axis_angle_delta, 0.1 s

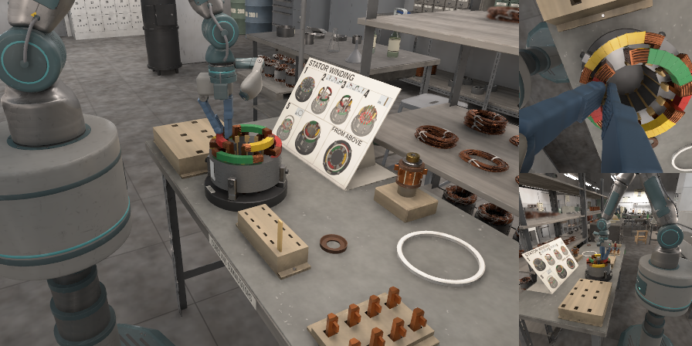R 376 -208 169, 1 -1 -100, 65 -76 1, 3. Base. Camera -292 -941 567, 65 60 -46, 68 -74 0

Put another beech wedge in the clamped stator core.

position: 0.2 -0.2 0.9; rotation: -0.91 0.33 -0.27 0.1; gripper: 1.8
base: 0.0 0.0 0.0
